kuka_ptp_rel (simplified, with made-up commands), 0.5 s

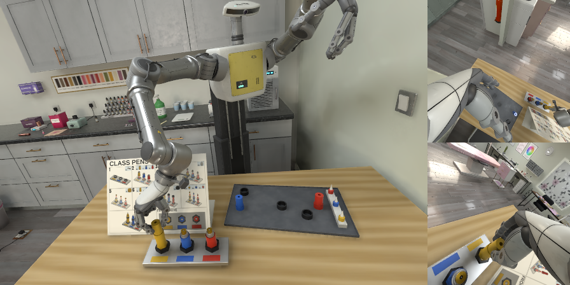R joints 70 78 -107 67 -107 62 -67, 553 -685 113, 0 0 -100, -10 -99 0, 19, tips 15 31 133, 26 66 135, 7 67 135, -11 46 60. L joints 111 2 -31 32 71 -101 81, 695 -204 586, -42 -54 -73, -79 -17 59, 104, tips 9 10 133, 25 -112 135, 6 -113 135, -11 -113 131. Torso joints 894. Base. Camera 1109 -708 593, -83 38 -40, 46 88 -12

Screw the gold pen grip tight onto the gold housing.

R: PTP_REL {A1 -0.02, A2 -0.26, A3 0.09, A4 -0.32, A5 0.37, A6 0.64, A7 0.65}
R: GRIP(4.5)
L: PTP_REL {A1 0.11, A2 -0.04, A3 -0.03, A4 -0.32, A5 0.04, A6 0.08, A7 -0.19}
